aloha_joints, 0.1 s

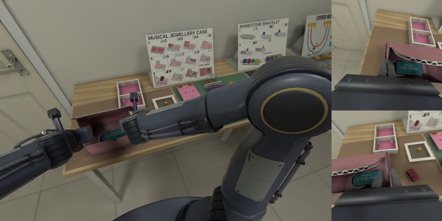R joints -46 23 -2 119 -81 41 102, 454 -5 942, 73 3 -68, 2 -100 -2, 24. L joints -48 0 -34 133 -86 26 85, 446 200 942, 73 3 -68, 7 -100 2, 2. Torso joints 404. Base. Camera 48 -20 1417, 65 -18 -74, -27 -96 0
[-0.846, -0.004, -0.594, 2.315, -1.504, 0.459, 1.475, 0.02, -0.809, 0.395, -0.042, 2.084, -1.410, 0.712, 1.772, 0.22, 0.404, 0.000, 0.000, 0.000]

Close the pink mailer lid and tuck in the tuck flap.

[-0.846, -0.005, -0.594, 2.316, -1.507, 0.459, 1.479, 0.00, -0.828, 0.356, -0.024, 2.097, -1.365, 0.745, 1.742, 0.22, 0.404, 0.000, 0.000, 0.000]
